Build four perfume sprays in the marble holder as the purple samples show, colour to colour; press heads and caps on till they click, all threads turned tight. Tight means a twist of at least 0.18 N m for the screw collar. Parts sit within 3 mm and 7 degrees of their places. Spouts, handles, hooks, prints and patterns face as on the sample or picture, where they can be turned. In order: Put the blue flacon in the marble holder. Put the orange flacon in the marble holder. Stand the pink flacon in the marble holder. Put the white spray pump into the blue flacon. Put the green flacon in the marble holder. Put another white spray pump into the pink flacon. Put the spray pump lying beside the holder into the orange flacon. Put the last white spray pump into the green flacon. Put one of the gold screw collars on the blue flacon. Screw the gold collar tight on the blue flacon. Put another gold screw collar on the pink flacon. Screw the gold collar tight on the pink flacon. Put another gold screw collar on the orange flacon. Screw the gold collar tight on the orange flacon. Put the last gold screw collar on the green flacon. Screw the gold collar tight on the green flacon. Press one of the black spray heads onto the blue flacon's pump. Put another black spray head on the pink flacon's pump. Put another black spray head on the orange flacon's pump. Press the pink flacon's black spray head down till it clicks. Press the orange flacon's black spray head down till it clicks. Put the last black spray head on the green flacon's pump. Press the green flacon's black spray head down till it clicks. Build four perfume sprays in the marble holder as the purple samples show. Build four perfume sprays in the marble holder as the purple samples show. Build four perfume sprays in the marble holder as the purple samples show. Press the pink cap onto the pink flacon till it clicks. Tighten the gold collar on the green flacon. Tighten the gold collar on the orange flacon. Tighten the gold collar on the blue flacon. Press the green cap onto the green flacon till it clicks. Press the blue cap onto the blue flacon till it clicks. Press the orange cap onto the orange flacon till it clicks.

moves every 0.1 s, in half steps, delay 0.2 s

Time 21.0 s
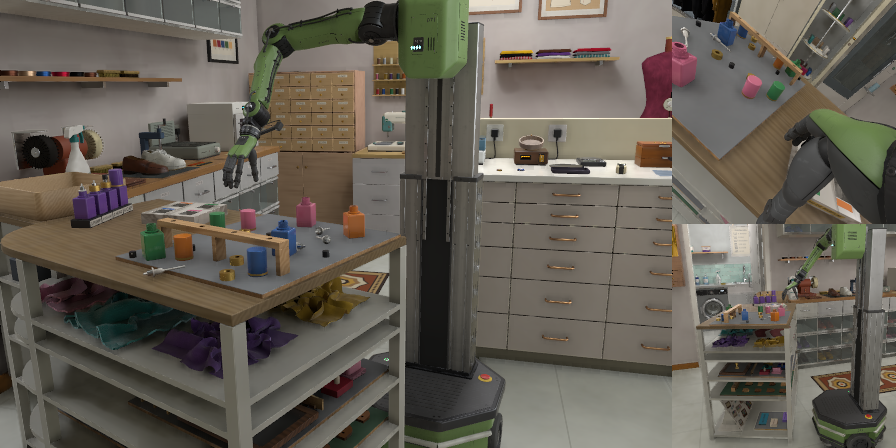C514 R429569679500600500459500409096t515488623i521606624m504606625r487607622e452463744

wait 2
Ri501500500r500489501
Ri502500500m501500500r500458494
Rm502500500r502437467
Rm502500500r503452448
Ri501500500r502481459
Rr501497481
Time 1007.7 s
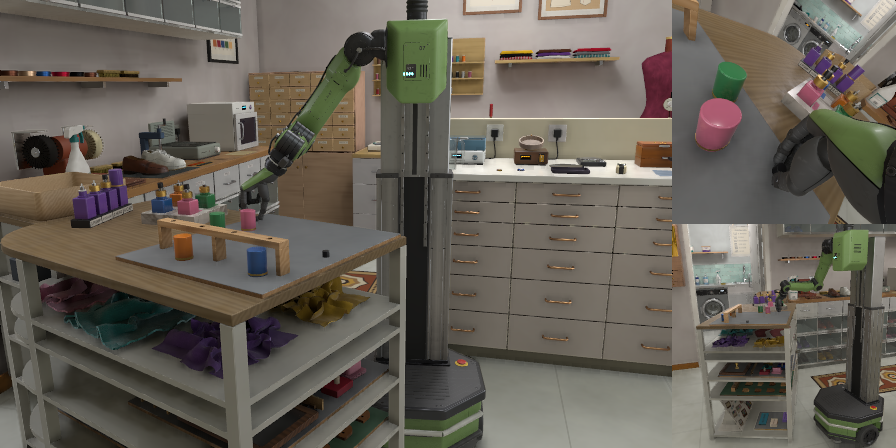C514 R441587645501600500401501511011t515533624i524559625m506558626r490540566e468540717

Rt503525490m499490495r500500497
Rr500500497
Ri497486495m499489495r500500497
Rr500500497
hold
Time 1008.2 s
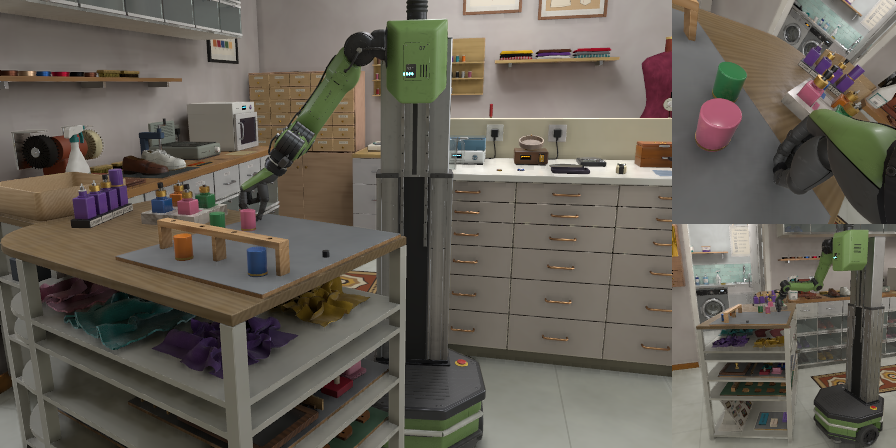C514 R441587645501600500401501511006t514537624i524558626m505559625r490541562e468540717

Ri498485494r500501497
hold
hold
Rr500501499
hold
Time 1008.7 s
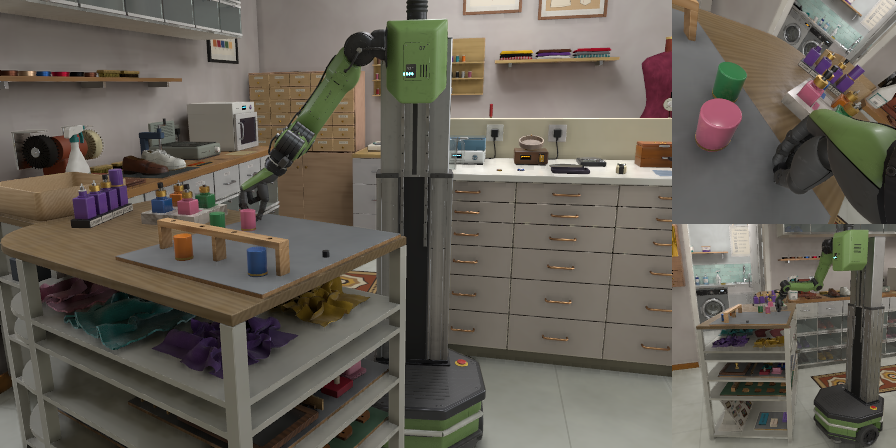C514 R441587645501600500401501511005t514538624i525557625m505559625r490541557e468540717

hold
Rt505523491r500501499
hold
hold
hold
hold
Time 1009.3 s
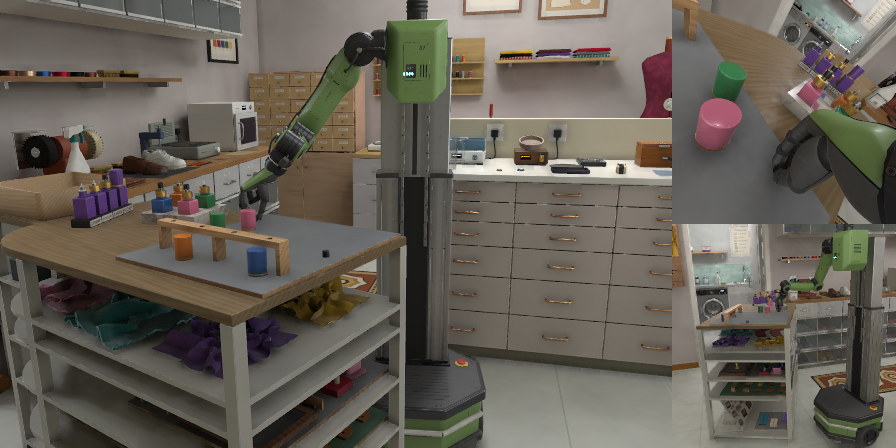C514 R441587645501600500401501511005t515538624i525556625m505559625r490543556e468540717

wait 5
Ri496486494r500498504
hold
Rr500497503
Rr500497502
Rr500497502
Rr500497503
hold
hold
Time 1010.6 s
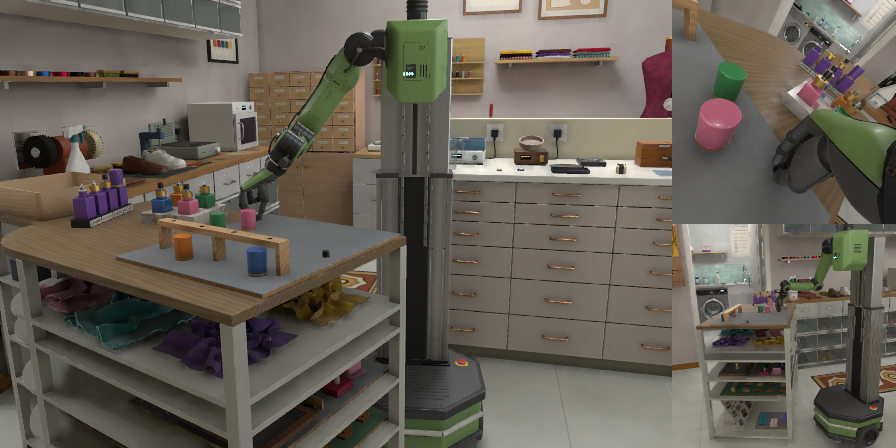C514 R441587645501600500401501511005t515538624i525556625m505559625r490538561e468540717

hold
Rt501506499r500497503
Rt501510499
Rt502515497r500497503
Rt504523494i497490496m500492496
Rt506530489i498491496
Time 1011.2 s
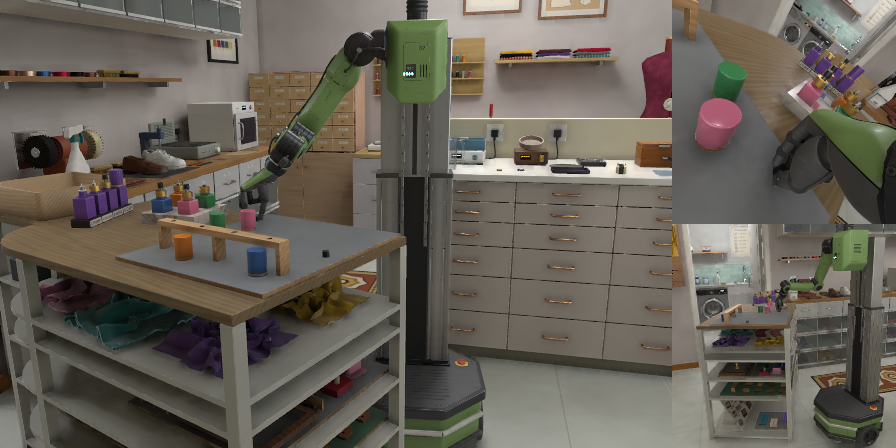C514 R441587645501600500401500511006t514533626i524553624m505556624r490534566e468540717

Rt506530488
hold
hold
hold
Rt500501499
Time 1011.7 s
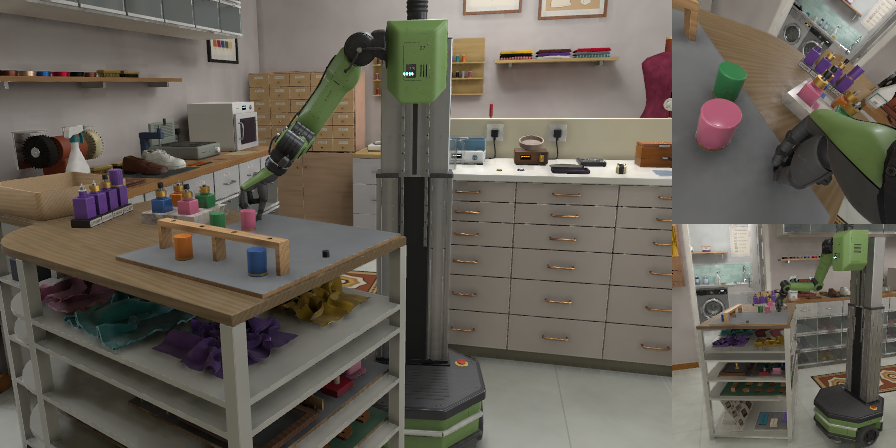C514 R441587645501600500401501511003t515539625i525555625m505560626r490533567e468540717

hold
Rt500502497i497492496
Rt501506497i499497498m501492496
Rt501504499i500501500m500499499
Rt501502501i501503501m500502501
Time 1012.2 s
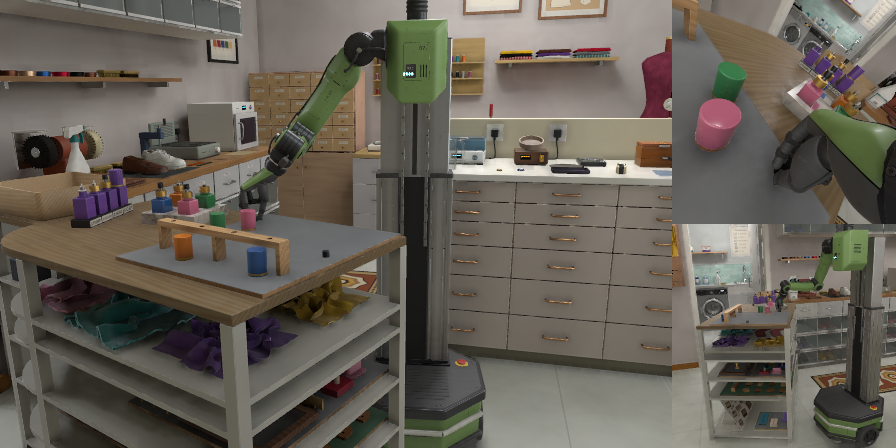C514 R441587645501600500401500511004t513535625i524549623m504558625r490533567e468540717

Rt501499501i500503501m500503501
Rt501497500i500504500m500503500
Rt500496500i500505501m500504500
Rt500489499i501514501m500511499r500503500
Rt501491500i500512502m501508500r500505499
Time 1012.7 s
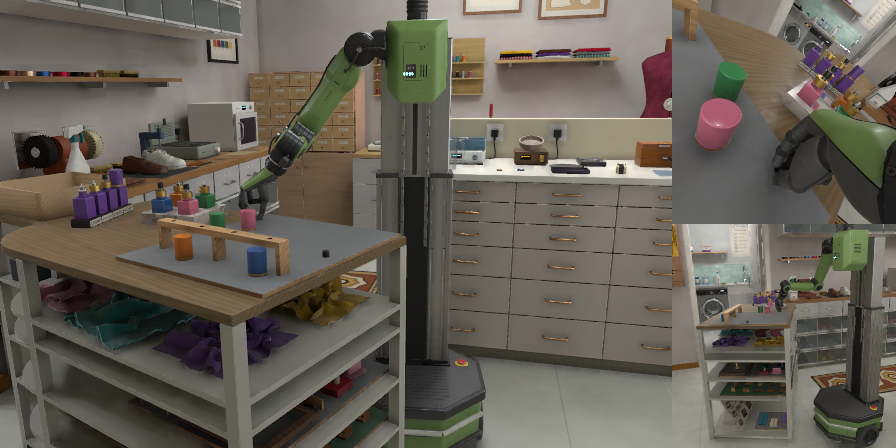C514 R441587645501600500401501511009t514534625i525553623m504562626r490533567e468540717

Rt501495500m502503500r500506499
Rt501499500i499503501m501498500
Rm501498500r500502500
Ri499501500
Rr500501500
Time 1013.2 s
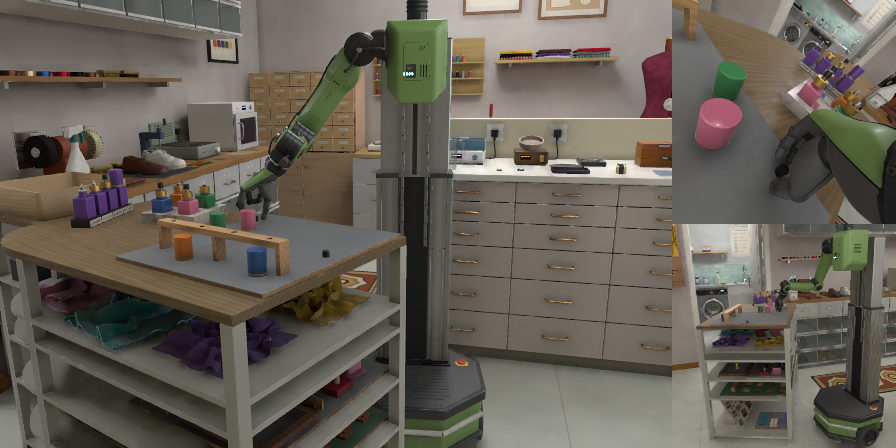C514 R441588645501600500401501511028t515525625i524567625m506569625r490539566e468540717

hold
hold
R499500504500504500500
R500500507500506500500
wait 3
Rt500506500i500495500m500495500
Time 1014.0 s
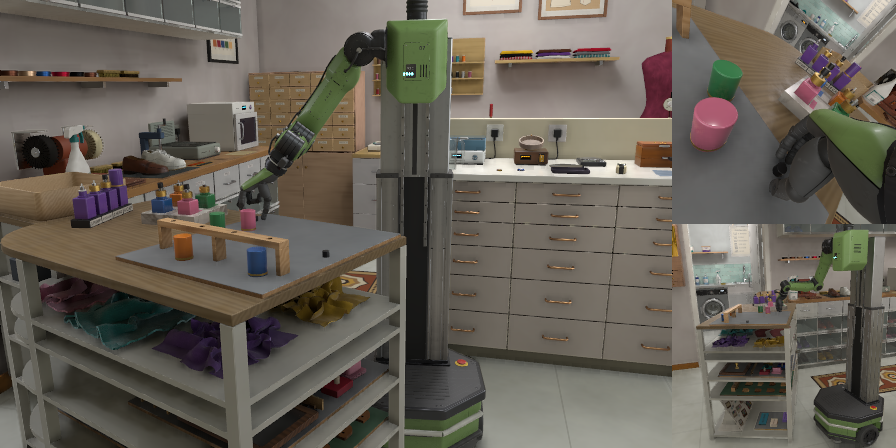C514 R441588646500600500401500514028t515525625i524568625m506569625r490540566e468540717

hold
Rt500506500i500495500m500495500
Rt500505500i500495500m500495500
Rt500505500i500495500m500495500
Rt500505500i500494500m500494500
Ri500494500m500494500
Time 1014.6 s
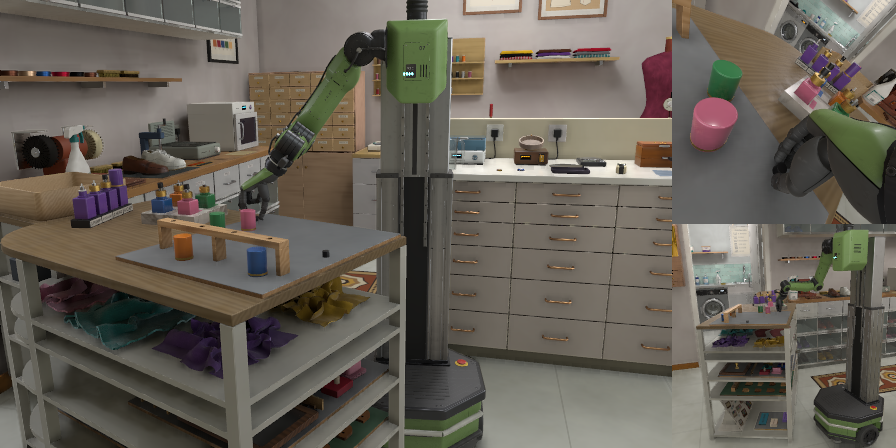C514 R441588646500600500401500514013t515533625i524561626m506561626r490540566e468540717

Rt500507498i499496499m500497499
Rt502520492i498492496m499493495r500500498
Rt504532485i497487493m499487492r500500497
Rt504533484i497484493m499485492r500500497
Ri497483493m499484492r500500497
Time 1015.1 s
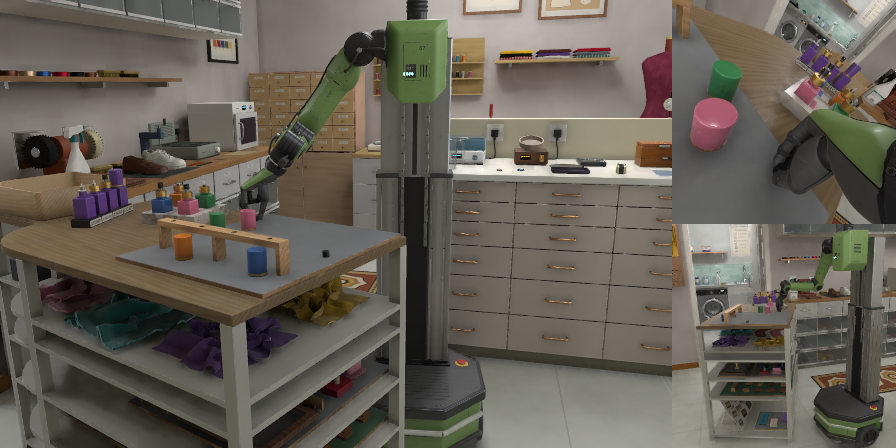C514 R441588646500600500401500514007t515537624i524558625m506559625r490540565e468540717

Rr500500497
Rt504530485r500500497
Rm499482491r500500497
Ri495486494m500486493r500497502
Rt503527487i496488495
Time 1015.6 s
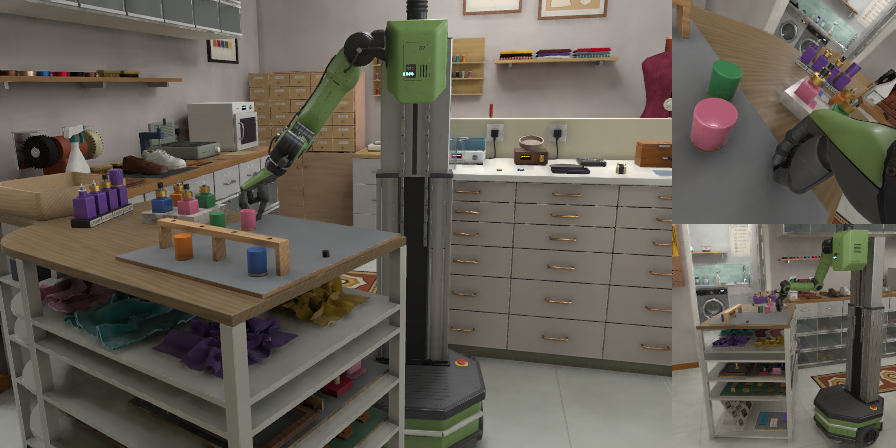C514 R441588646500600500401500514003t516539623i525555625m505559626r490540560e468540717

Rt500521489i499497499m502483492
Rt501520490i499498499r500497503
Ri499499500m500479490
Rt499518491i499500500m501484493r500497503
hold
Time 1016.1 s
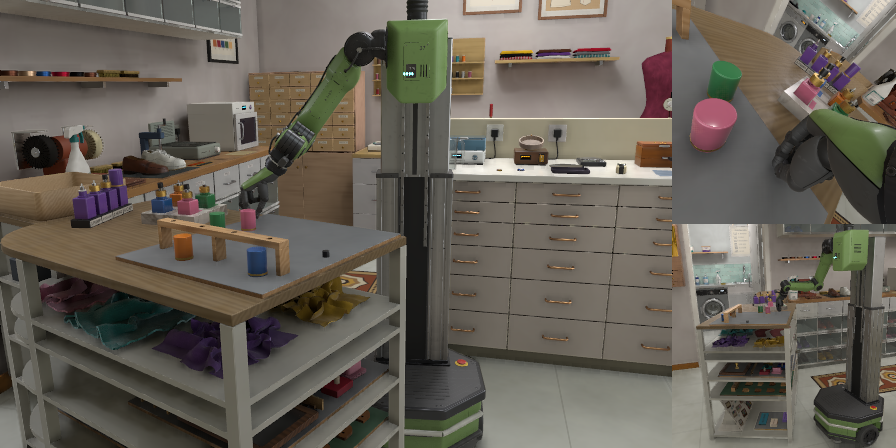C514 R441587646500600500401500514000t517546621i524552624m503563627r490536564e468540717

hold
hold
hold
Rt499508496i499498499m501492497r500500501
Rt501500500i500501500m500499500r500500499
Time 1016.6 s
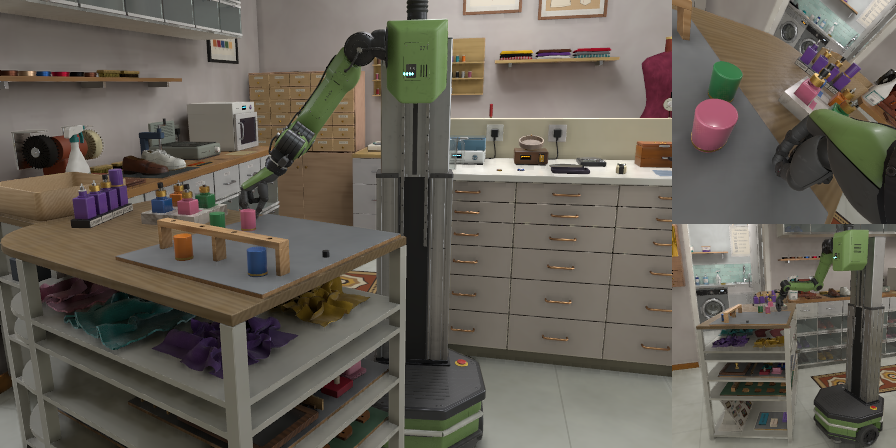C514 R441587646500600500401500514000t518547621i525555625m503562627r490534566e468540717

Rt500498500i500502500m500501500r500500499
Rt500497500i500504501m500502500r500500499
Ri500503500m500501499r500500501
hold
Ri500503501
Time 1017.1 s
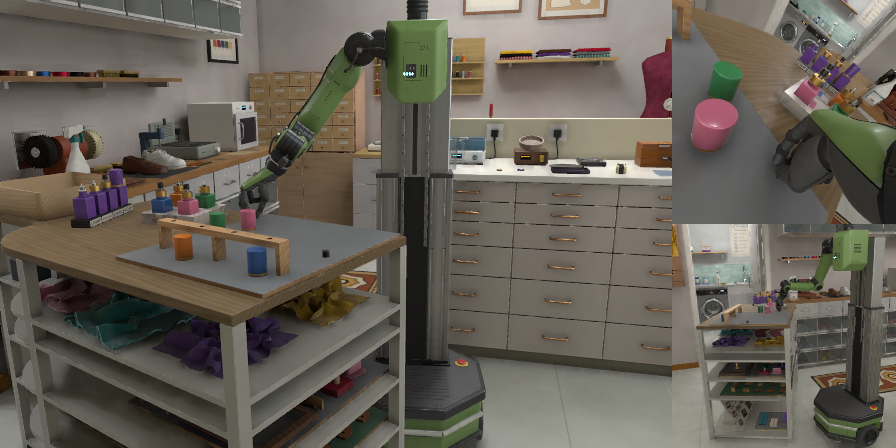C514 R441587646500600500401500514001t517545621i525555624m502566627r490534565e468540717

R499502502i501504501m501499499
hold
Ri501505501
Ri500505502m501497500
Ri500505502
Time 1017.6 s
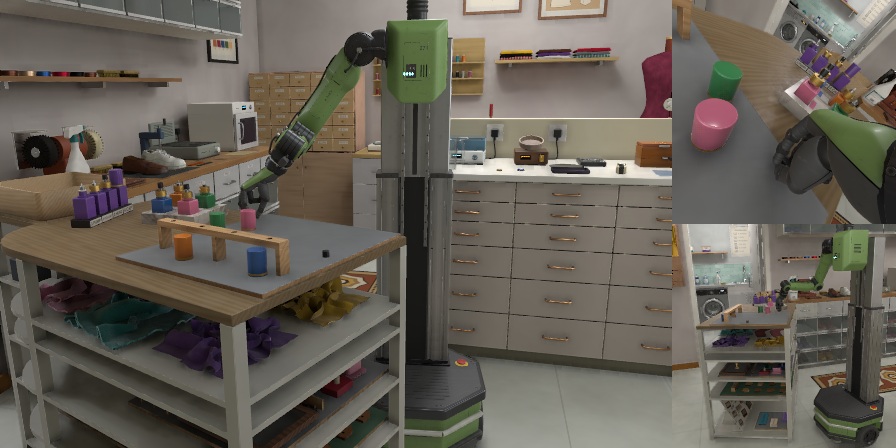C514 R441587646500600500401500514003t517544621i525556624m502567626r490534566e468540717

Ri501505502
Ri501505502m501496499
Rt499495502i500503501m500502500
hold
Rt499495502
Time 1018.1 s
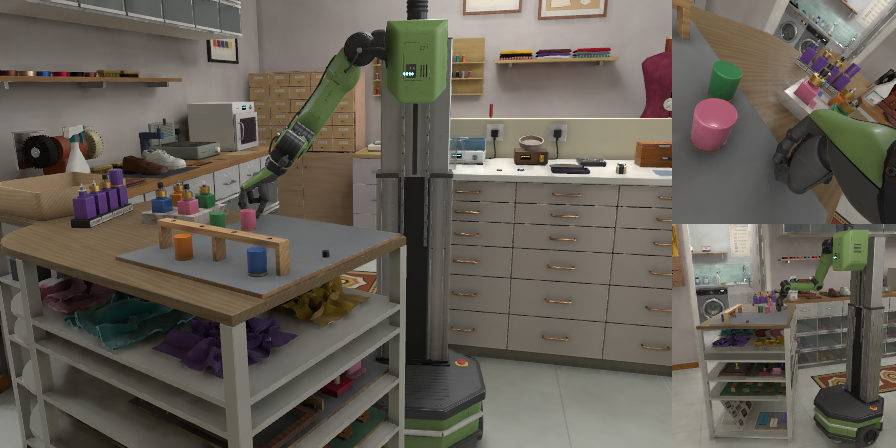C514 R441587646500600500401500514004t517544621i525558625m502567627r490534566e468540717

Rt499494502m501502500
Rt499494501
Rm501502500
Rt500496500i500501500m500502499
Rt500495500m499501499
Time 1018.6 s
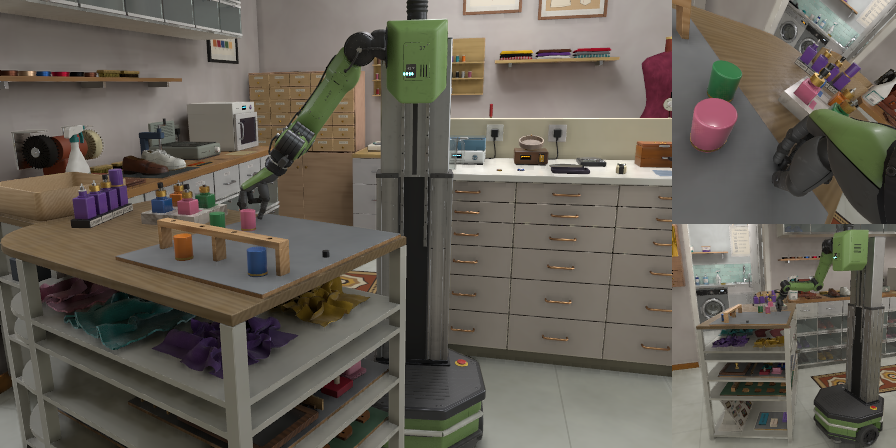C514 R441587646500600500401500514016t516534624i525559625m502571628r490534566e468540717

R500500500500500500500t499495501m499502500
R500500500t499495501m499502501
Rm499501500
Rm500499500
hold
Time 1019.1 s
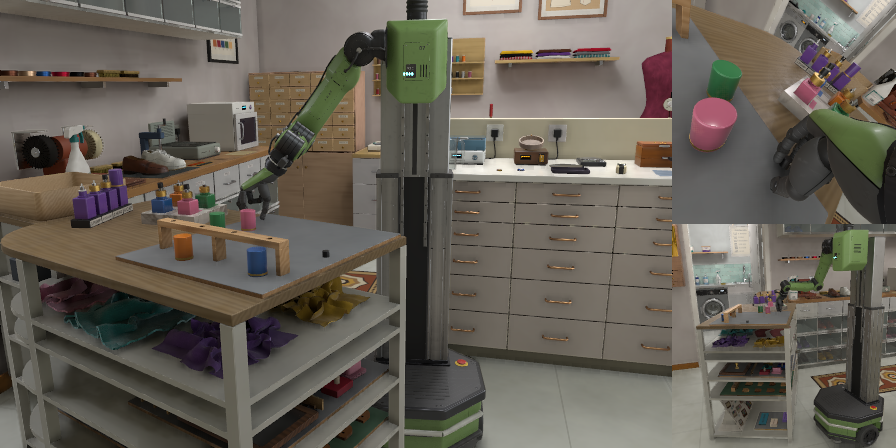C514 R441588646500600500401500514025t515528625i525559625m501575627r490534566e468540717

Rm501501500
Rt500499500i499509501m505495498r500505501
Rm505494498
Rr500505500
hold
hold
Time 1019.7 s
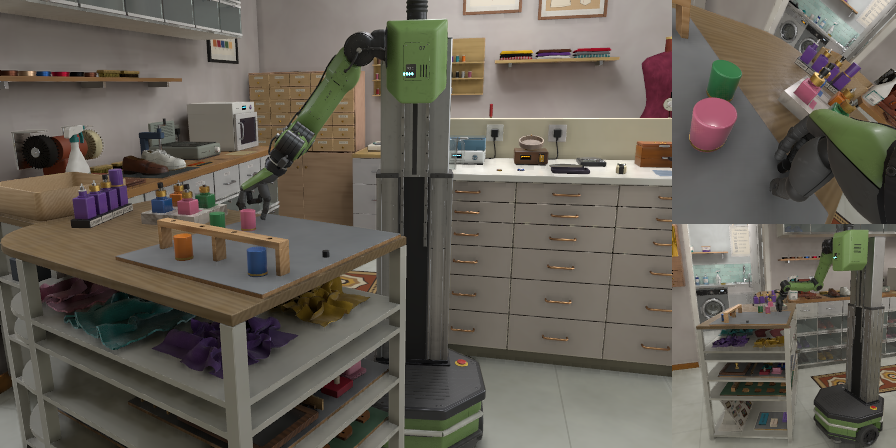C514 R441588646500600500401500514027t515526625i524566626m505570626r490538567e468540717

hold
R499500502500504500500
R494500505502510501500
R491500506502514501500
R490498508500516503500
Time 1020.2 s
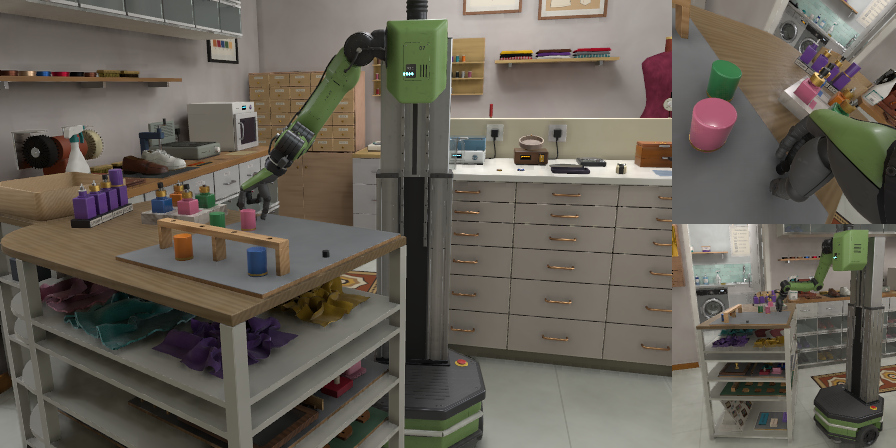C514 R441588646500600500401500514028t515526625i524568626m506568625r490540566e468540717

R493498507499514502500
hold
hold
hold
Rt500507500i500493500m500495500
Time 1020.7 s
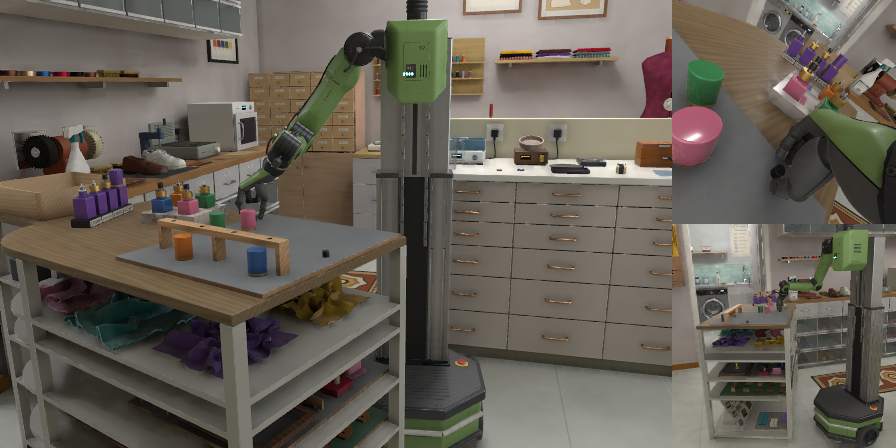C514 R439587648499600500403499525028t515526625i524568626m506568625r490540566e467540716

R500502500500498500500
Rt500506500i500493500m500495500
Rt500506500i500493500m500495500
Rt500505500i500493500m500495500
Rt500501499i500498499m500495500
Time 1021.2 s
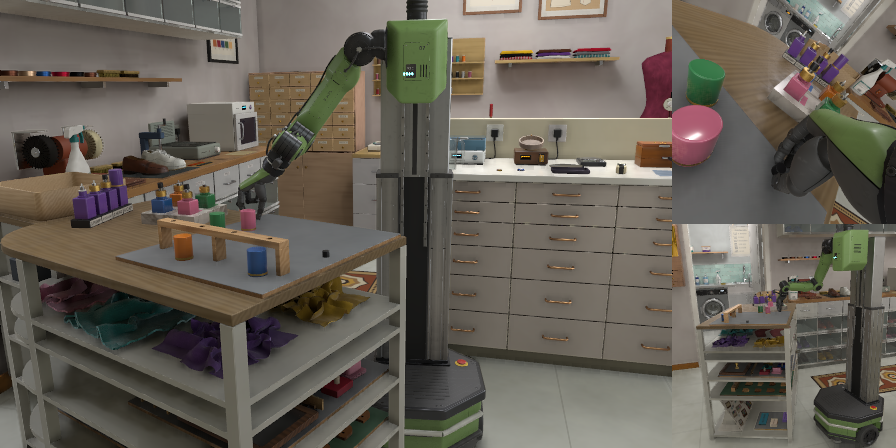C514 R439588648499600500403499525014t515533625i524561626m506563625r490540566e467540716

Rm500495500
Ri499499499m500495500
Rm500499500
Rt502512497i499494498m500497498r500500499
Rt502520494i498490497m500493496r500500497
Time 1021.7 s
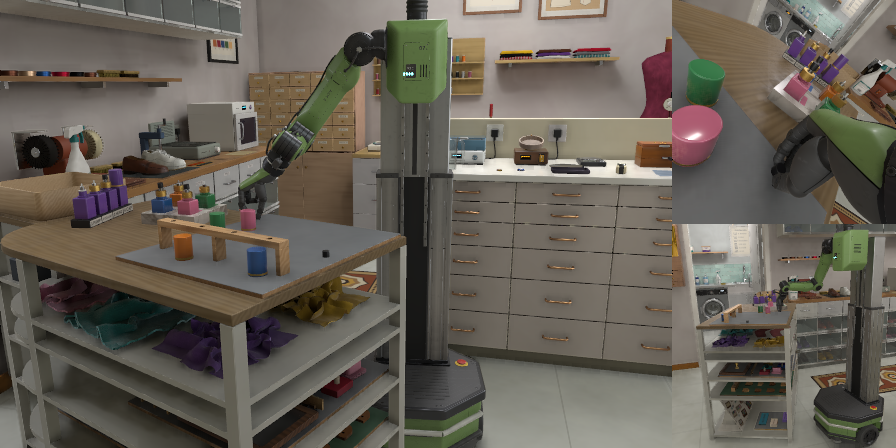C514 R439588648499600500403499524010t514533624i524559626m506556626r490540566e467540716

Rt502520493i498489496m500492495
Rt502519493i498488496m499492496r500500497
Ri497487495m499492496r500500497
Rr500500497
Ri497486495m500496498r500500497
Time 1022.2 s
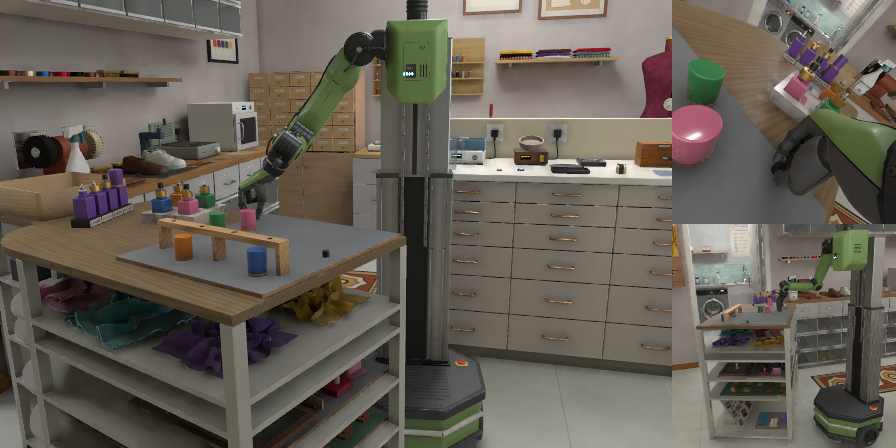C514 R439588648499600501403499525005t515537624i525559626m506553624r490540563e467540716

hold
Rr500501497
hold
Rt503519493m500495498
Ri496486494r499501499
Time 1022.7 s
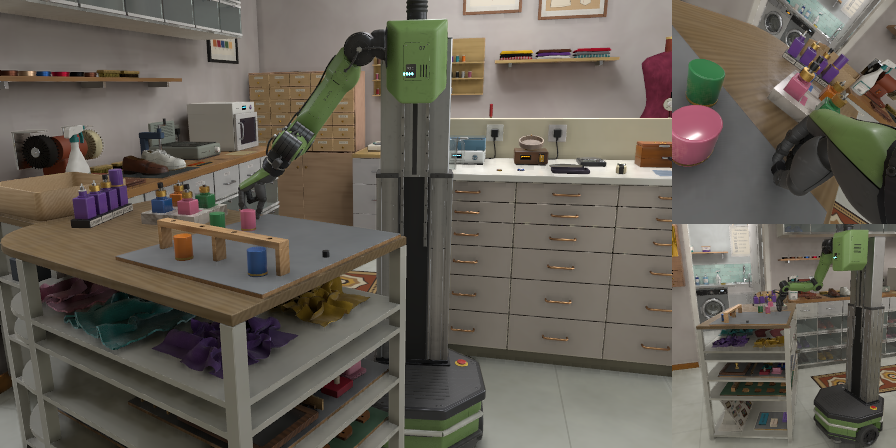C514 R439588648499600500403499525004t514537624i526558626m506553624r490541558e467540716

hold
Rt503520492i496485494r500501499
Rm500494497r500501499
Rt503521492i495485494r500501499
Rr500498503
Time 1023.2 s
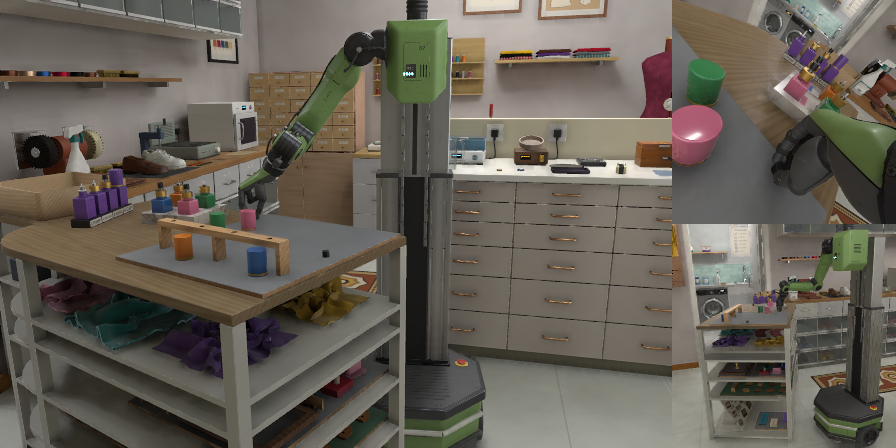C514 R439588648499600500403499524004t514537624i526558626m506553624r490542556e467540716

Rm499494497r500498503
Ri497487495r500498503
Rm500495498r500498503
Rt503521491
Ri498485495r500498502
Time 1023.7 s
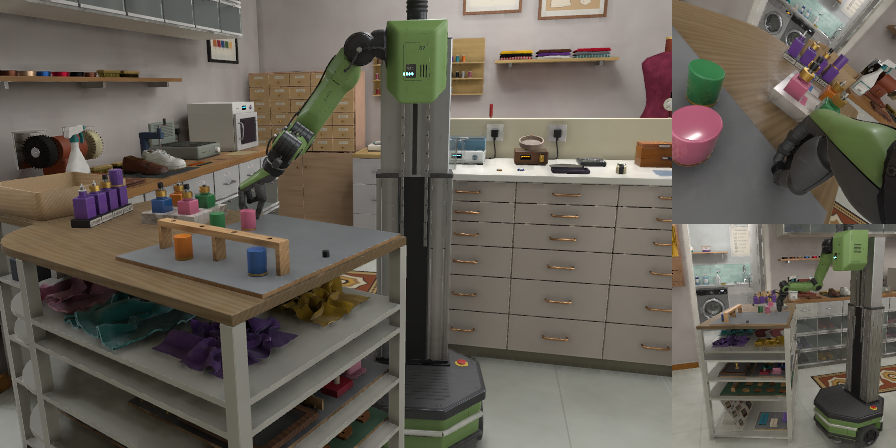C514 R439588648499600500403499524004t515537624i524560626m506553624r490540559e467540716

Rt502521492r500498502
hold
hold
hold
R500490497502500501500
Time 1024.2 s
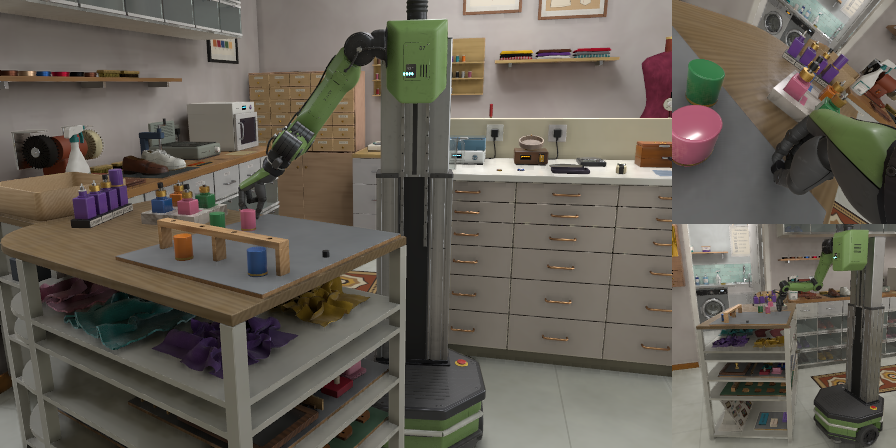C514 R439588648499600501403499525004t515538624i526559626m507554625r490537563e467540716

R500480497
R501470498502502504500
R502468501
R502478501
hold
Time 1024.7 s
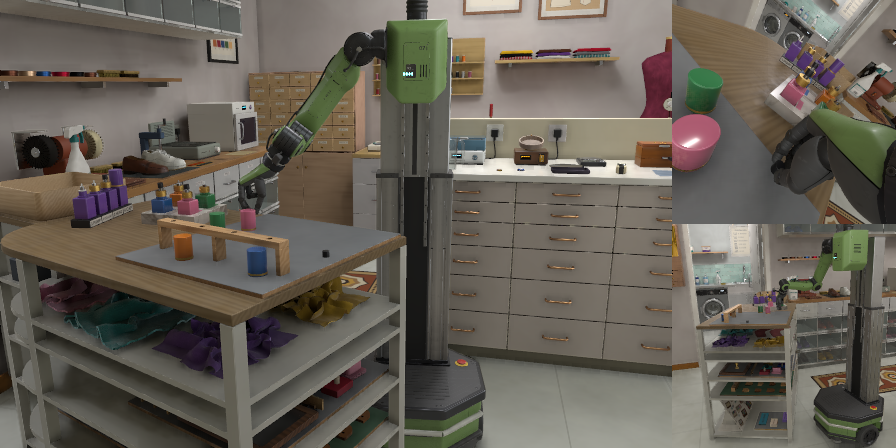C514 R439583648498600502403497525004t514538624i526559626m507554625r490537563e467539715

R500500500500500500500
hold
B499500499
B491500495
B477500489
B461501481
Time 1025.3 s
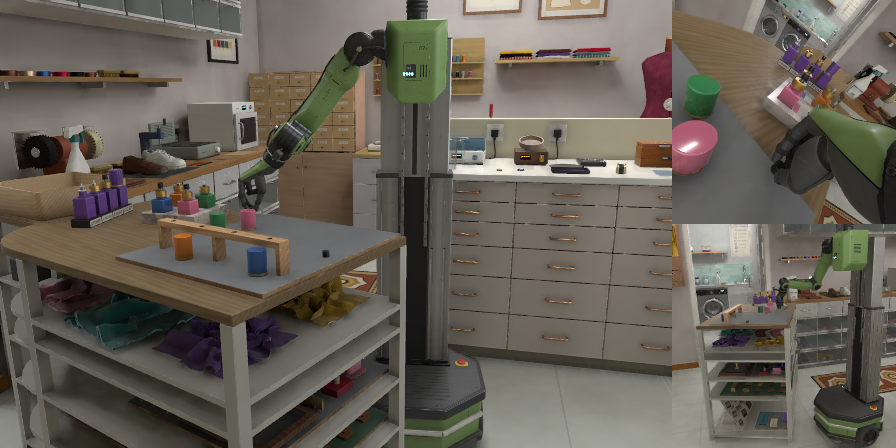C514 R439582648497600502403497525004t514538624i526559626m507554625r490537563e466539715

B448501475
R502496511 B442502472
R501498506 B442501473
B450501476
B462501482
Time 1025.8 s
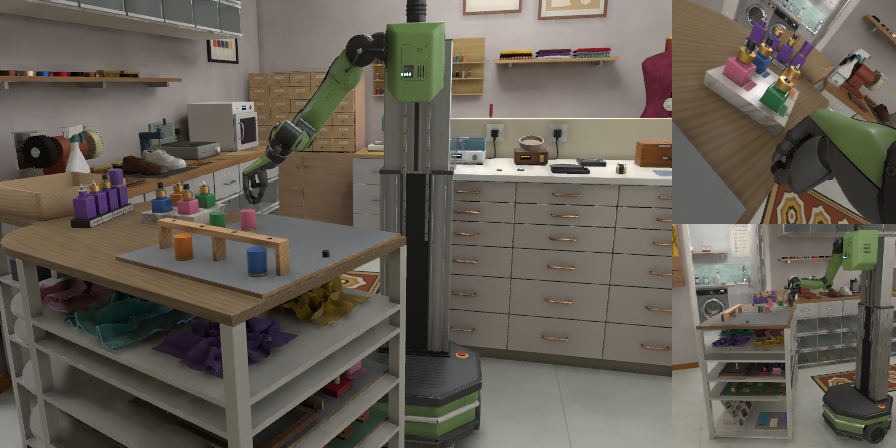C514 R437581681497600502406497533004t514538624i526559626m507554625r490537563e468539741

R500500493 B478500488
B493500493
B500500485
B502500467
R499502502 B501500448
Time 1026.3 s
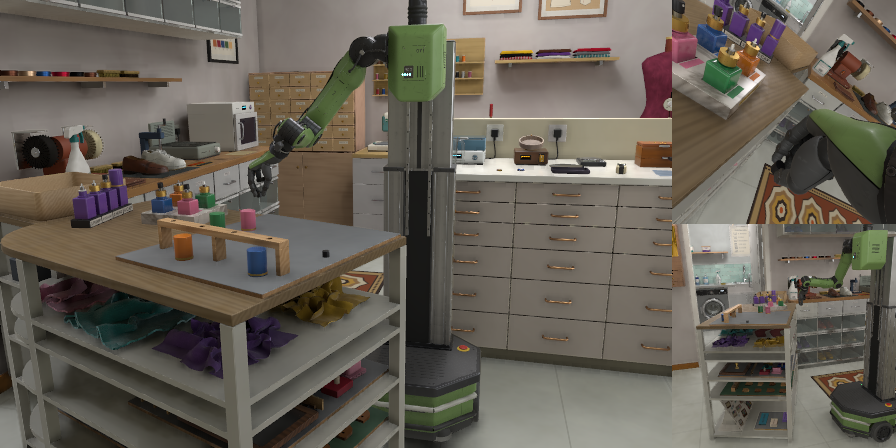C514 R437581701497600502407497538004t514538624i526559626m507554625r490537563e472539763

B500500436
R500500507 B499500429
B499500429
B500500435
B500500445
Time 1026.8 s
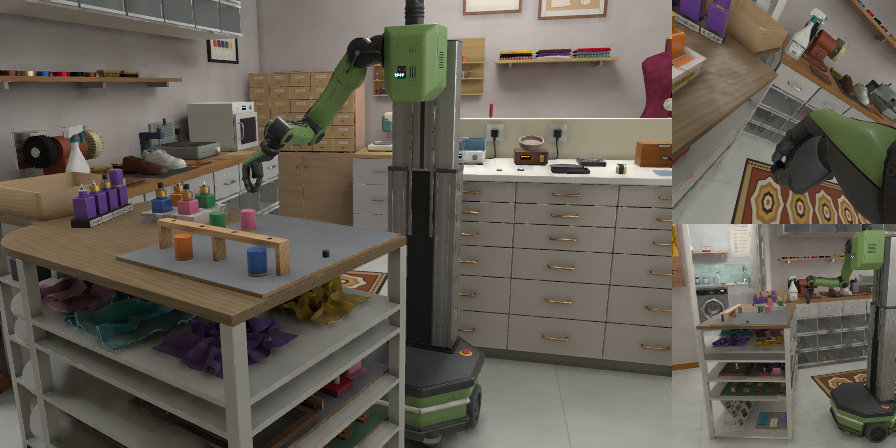C514 R428582728498600503417497555004t514538624i526559626m507554625r490537563e474539780

R500498500500500500500 B500500459
R500498500 B500500477
hold
R501498496
hold
